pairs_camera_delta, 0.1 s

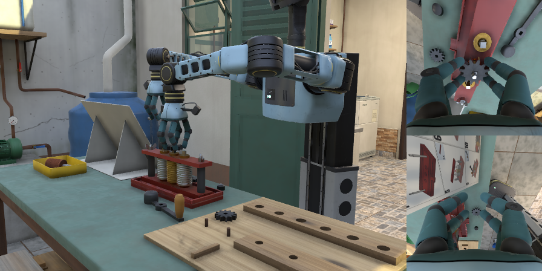R -167 -74 1425, 0 99 15, 73 -10 67, 20, tips 19 -18 131, 19 18 131, -19 18 131, -19 -18 131. L -89 30 1178, 0 99 15, -51 13 -85, 32, tips 20 24 130, 19 -24 130, -19 -24 130, -19 25 130. Base. Camera 363, 0 -99 -15

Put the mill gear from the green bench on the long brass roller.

R: position x=+0 y=+0 z=+0 grip=+1 thumb thumb_x=+0 thumb_y=+0 thumb_z=+0 index index_x=+0 index_y=+0 index_z=+0 middle middle_x=+0 middle_y=+0 middle_z=+0 ring ring_x=+0 ring_y=+0 ring_z=+0 | L: position x=+0 y=+11 z=+2 grip=-15 thumb thumb_x=-1 thumb_y=-12 thumb_z=-4 index index_x=+1 index_y=+20 index_z=-7 middle middle_x=+1 middle_y=+21 middle_z=-8 ring ring_x=+0 ring_y=-20 ring_z=-6 | base forward=+0 left=+0 turn_left=+0.0
